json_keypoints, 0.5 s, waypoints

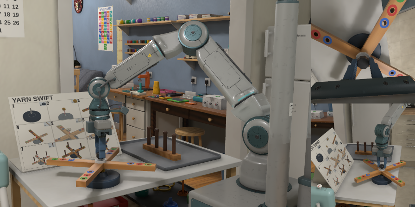R 496 313 943, 0 0 -100, -96 26 0, 30. Camera -580 978 1310, 75 -64 -15, -64 -76 1
{"arm": {"points": [496.6, 312.9, 1063.3, 520.4, 306.0, 943.2, 472.1, 319.3, 943.3]}}

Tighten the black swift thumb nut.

{"arm": {"points": [497.2, 312.3, 1063.9, 528.9, 303.1, 944.0, 466.0, 320.3, 943.9]}}
